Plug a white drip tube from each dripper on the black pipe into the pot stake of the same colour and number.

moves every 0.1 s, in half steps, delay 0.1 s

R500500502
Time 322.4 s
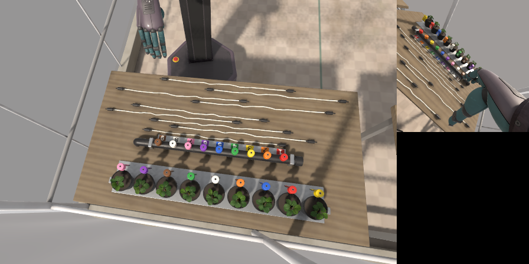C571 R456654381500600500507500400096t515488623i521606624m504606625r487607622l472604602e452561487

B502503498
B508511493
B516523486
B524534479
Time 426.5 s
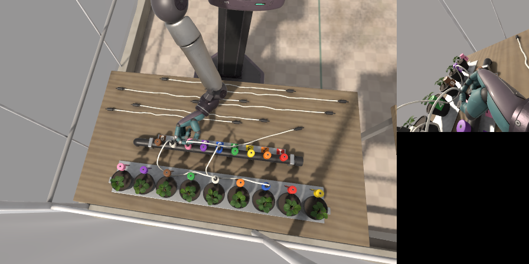C571 R470707305498528404400501503000t518537606i519553608m507543570r490541562l479540556e469618381

R501512504m500500497r500500497l500500498
R503516504m500500497l500500498
R503516504
Rm500500497r500501497l500501498
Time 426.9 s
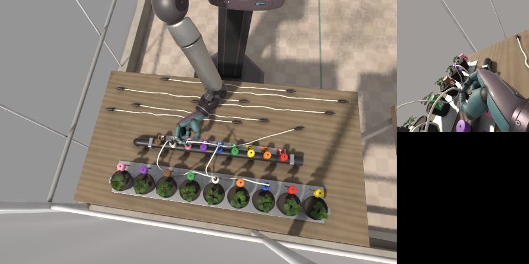C571 R470708305497527404400501503000t519537606i519553608m507543567r490541559l479540554e469619381

hold
hold
R503516504m500501498r499501499l500501499
R503516504502502498500
R505520505502512498500
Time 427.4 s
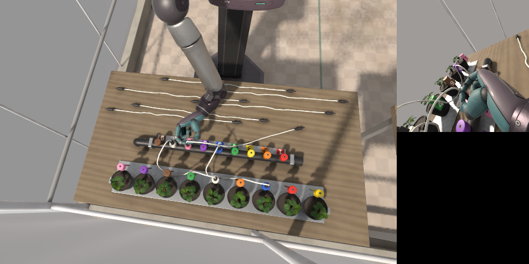C571 R470708305497527404400501503000t519537605i519553608m507544563r490542557l478541552e469619381

R505526505502526500500m500501500r500501499l500500499
R507528505502536500500
R507532505502542500500
R507532507504544497500
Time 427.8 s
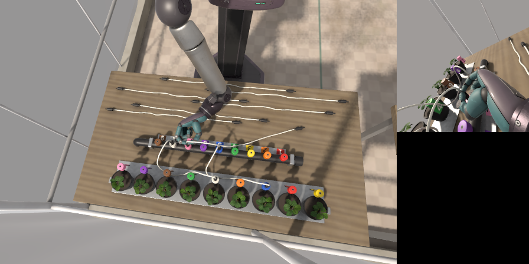C571 R470708305483527405402500518000t519537605i520552607m507545563r490543556l478542551e473623378

R507534507504544497500
R507534507503532495500
hold
hold
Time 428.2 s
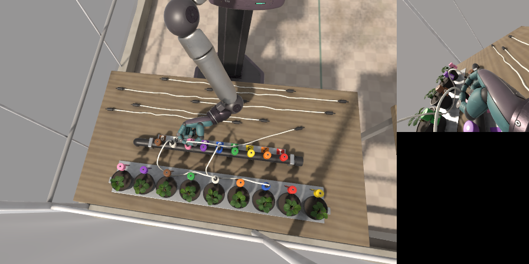C571 R469708306462527412408500540000t519537605i520552607m507545563r490543556l478542551e476628376

R505534507504500497500
hold
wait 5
R505534507504498497500
R505534507504486497500
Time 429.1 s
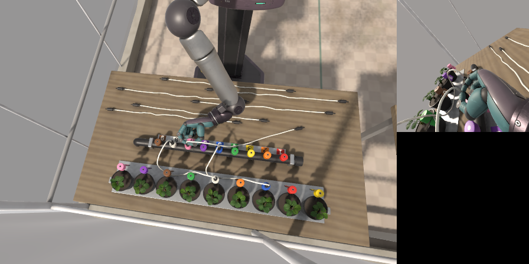C571 R469708306461527412409500541000t519537605i520552607m507545563r490543556l478542551e476628376

R505536507504474497500
R503536508504462497500
R503536508503456495500e472494518
R503536508503452495500
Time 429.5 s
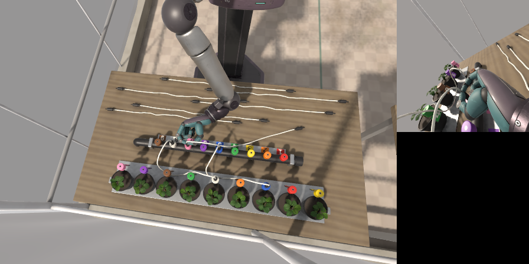C571 R470708305478527406403500523000t519537605i520553607m507545563r490543556l478542551e473624378

R503536508503454495500
R505536507504466497500
hold
hold
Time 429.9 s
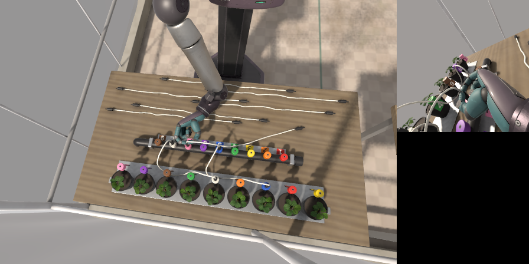C571 R470708305497526404400500503000t520537605i520553607m507545563r490543556l478542551e469620381

hold
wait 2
R507538507503502495500
R509538507503512495500
R509540507503524495500
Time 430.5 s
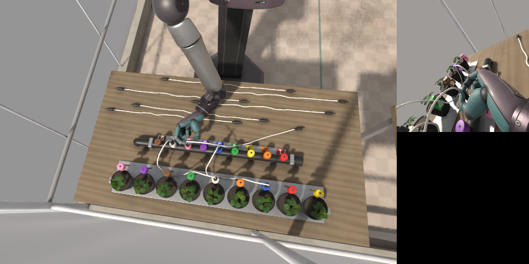C571 R470708305496526404400500505000t520537605i520553607m507545563r490543556l478542551e469621381

R511540506506536497500
R511542506506542497500
R511542508506544497500
R511542508505542495500
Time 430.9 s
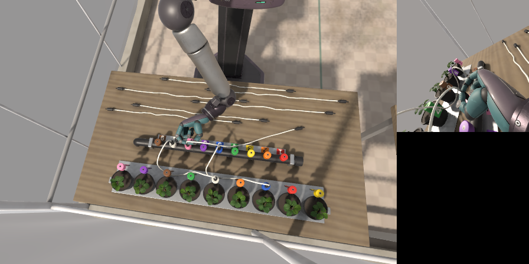C571 R470708305474526407404500527000t519537605i520553607m507545563r490543556l478542551e473626377

R509542509505530495500
hold
hold
hold
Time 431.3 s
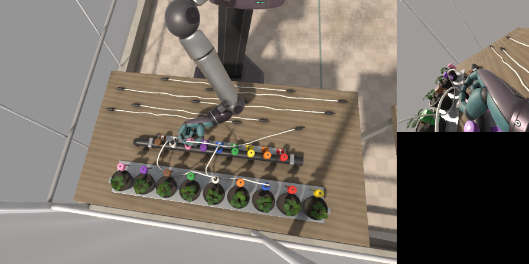C571 R469708305462527412408500540000t519538604i520553607m507545563r490543556l478542551e476628376

R505530507
R505518505
R503508504
R501502504
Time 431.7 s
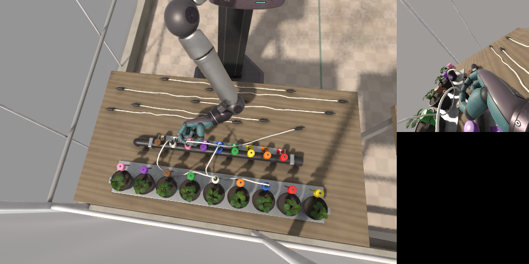C571 R470708306462529412408501539000t519538605i520553607m507545563r490543556l478542551e475627376

R500500502t500506497i501494496m500499502r500499502l500499501
Rt499498501i499504499m500499506r500499503l501498505
Rt499493502i499511500m500499510r500498508l500499506
Rt498491503i498511501m499499509r500499505l501499507
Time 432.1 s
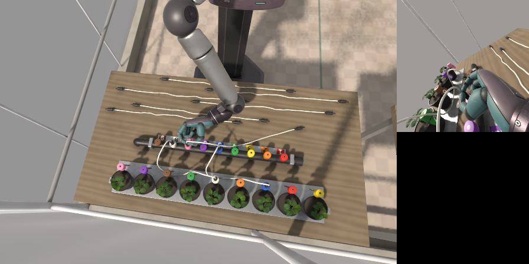C571 R470708306463529412408501539003t518534606i519560607m507544571r490541562l478540556e475627376

Rt499492502i498509501
Rt500497500i499503500m500500502r500500502
Rt500500499r500500502
R500498502i500499500r500500502
R500492502r500500502
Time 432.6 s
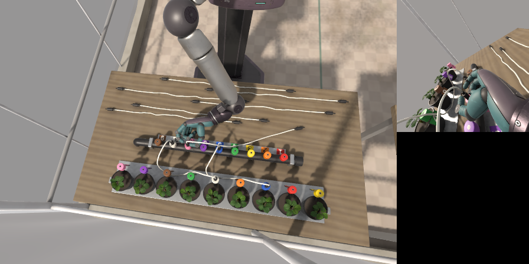C571 R470708306462529412408501539010t518529607i518565608m506543574r490541564l479539559e475627376

R498484502
R498486502
hold
hold
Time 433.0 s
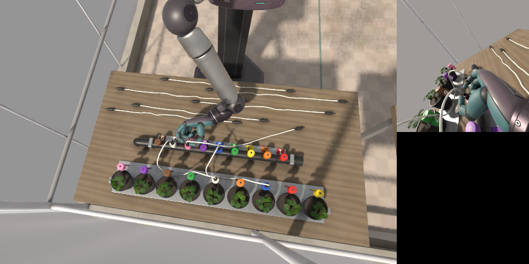C571 R470706306462529412408501539010t517529606i518565608m506543574r490541566l479539559e475625377

R500498502
hold
R500500502
R500506502
R500512502
R500516500
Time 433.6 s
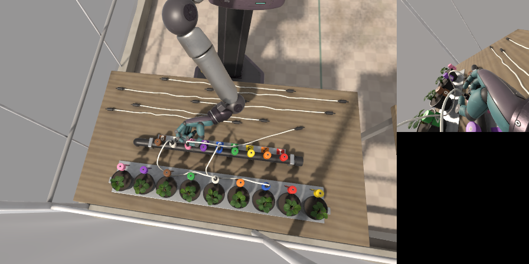C571 R470707306462529412408501540010t517529606i518565608m506543574r490541566l479539559e475626376

R500518500
R502516500
R502516502
hold
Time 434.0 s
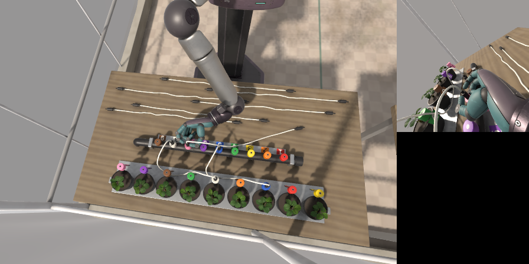C571 R470710305462529412408501540010t517529606i518565608m506543574r490541566l479539559e476628376

hold
hold
Rt500505500i500495500
hold
Ri501495500
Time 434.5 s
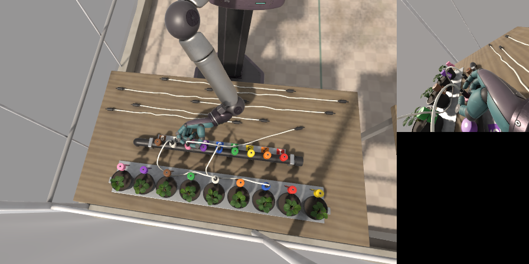C571 R470710305462529412408501539006t517532606i518562608m507543574r490541566l479539559e476629376

Ri501495500
Rt500496500i501495500
Rt501502498i501495497
Rt502516490i503485489m500500497r500500498l500500498
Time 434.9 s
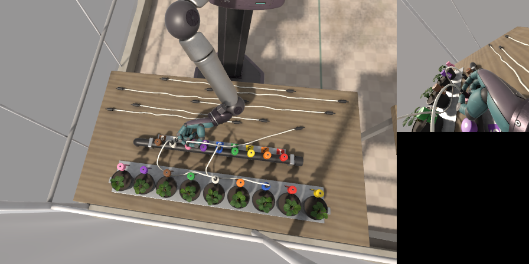C571 R470710306462529412408501540003t518532606i519558608m507543574r490541566l479539559e476629376

Rt504527482i506477480r500500497
Rt504527481i506475479m500500497l501500497
Rt504527481i506473478m500500497r500500497
Ri507473478m500500497r500500497l501501498
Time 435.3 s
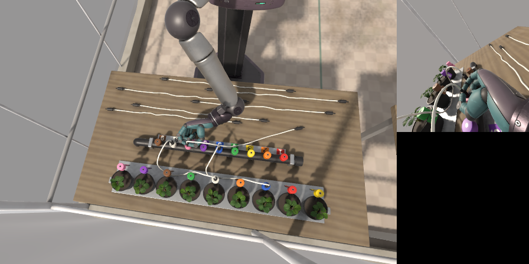C571 R470711305462529412408501539000t518537604i519557607m507544570r490540562l479540556e476629376

Rm500500497l500500498
Ri507472477m500500497r500500497l500500498
hold
Rm500500497r500501497l500501498
hold
R500498502
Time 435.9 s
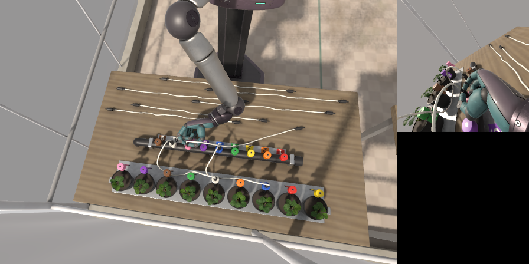C571 R470710305462529412408501540000t518537605i518558607m507544565r490541558l478541553e476629376

Rm500501498r500501498l500501498
R500496502
hold
Ri507472476r499501499
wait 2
R500494502
hold
R500492502
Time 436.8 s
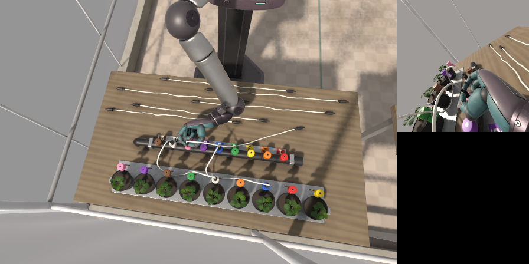C571 R470710305462529412408501540000t517537604i519558607m507545563r490543556l478542551e476629376

hold
hold
R500496502t502514492i503483490
R500498502t501500500i500499500
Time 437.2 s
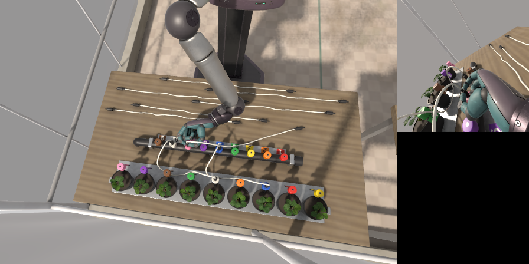C571 R470710305462529412408501540000t517537605i519558607m507545563r490543556l478542551e476628376

Rt500498500i499502500
Rt500496501i499504499
Rt501494501i500505499m500499503r500499502l500499501
Rt501493502i499505499m500500506r500498506l501497503
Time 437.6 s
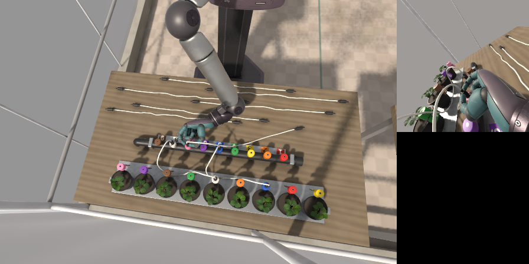C571 R470710305462529412408501540004t516534605i518561608m507545563r490542556l478542551e476628376

Rt501497500m500499507r500499505l501498505
Ri500501500m500500506r500499503
Rt500501500m500500505r500500502l500500502
R504496512r500500502l500500502
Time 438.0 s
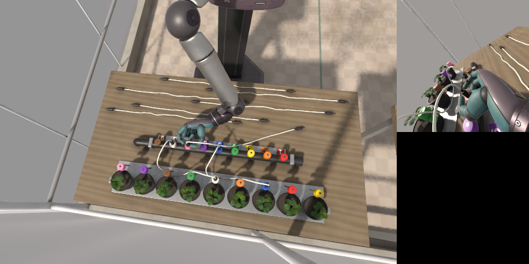C571 R470710305462529412408501540010t517529606i518565607m507544571r490541561l479539556e476628376

R512490528r500500502
R519478546505492503500r500500502l501500502
R525462557511476508500m500500501r500500502
R535458557518460513500r500500502l500500502
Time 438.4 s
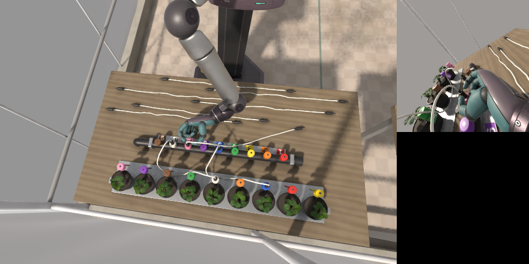C571 R473707311466531411406498535010t517530607i518565607m507544574r490541564l479539558e475624377

R554462550523448517500r500500502l500500502
R576480537525440518500e512442500
R596494522525438520500
R605506512525436520500
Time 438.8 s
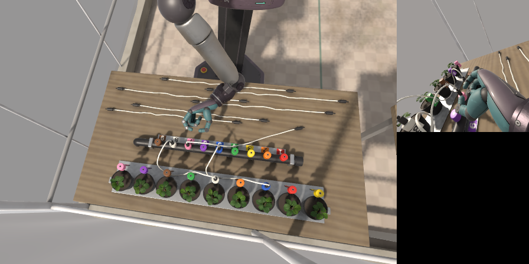C571 R483703317489540409401487506010t517530607i518565607m507544574r490541566l478539560e476613377

R610510508525436520500
R612512505525436520500
R612510505526438522500
R612510503526438522500
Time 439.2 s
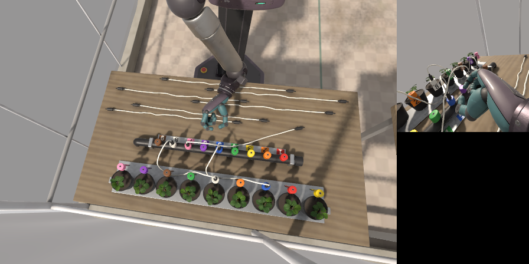C571 R503705319517554418409477466010t517530607i518565607m507544574r490541566l478539560e484606374

R612510503525438520500
R612512503527436520500
R612512503527436520500
R614510503527436520500
